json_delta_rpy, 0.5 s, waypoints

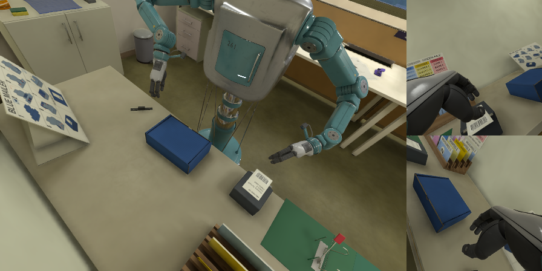R 402 -215 169, 0 1 -100, 95 32 0, 36, tips 15 21 124, 21 72 125, 4 72 126. L 375 351 156, 43 -53 -73, -80 17 -58, 26, tips 15 -26 124, 21 -67 125, 4 -67 125. Base. Camera 902 276 728, -58 -27 -77, -56 81 15

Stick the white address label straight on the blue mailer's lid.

{"right": {"position": {"x": 0.0, "y": 0.1, "z": -0.5}, "rotation": {"roll": -0.1, "pitch": 0.0, "yaw": -0.1}, "thumb": {"thumb_x": -0.4, "thumb_y": 0.0, "thumb_z": 0.4}, "index": {"index_x": 0.0, "index_y": 0.2, "index_z": 0.0}, "middle": {"middle_x": 0.0, "middle_y": 0.2, "middle_z": 0.1}}, "left": {"position": {"x": -7.8, "y": 15.7, "z": -2.0}, "rotation": {"roll": -2.0, "pitch": 0.4, "yaw": 3.0}, "thumb": {"thumb_x": -0.8, "thumb_y": -0.2, "thumb_z": 0.0}, "index": {"index_x": 0.5, "index_y": -0.6, "index_z": 0.3}, "middle": {"middle_x": 0.0, "middle_y": 0.7, "middle_z": 0.1}}, "base": {"forward": 0.6, "left": 0.1, "turn_left": 0.0}}
